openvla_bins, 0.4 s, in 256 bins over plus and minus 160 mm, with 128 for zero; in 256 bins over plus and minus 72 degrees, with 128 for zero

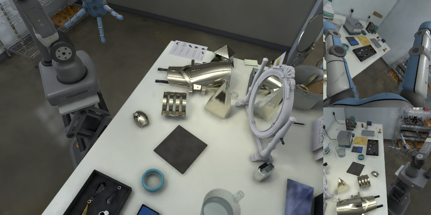R -228 -281 750, 7 89 -44, -99 11 8, 126, tips 0 -93 111, 94 0 111, 0 94 111, -94 0 111. Camera 865, -1 -62 -78

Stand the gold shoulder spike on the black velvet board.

147 133 136 158 174 115 255 128 132 132 137 128 121 128 137 121 119 128 121
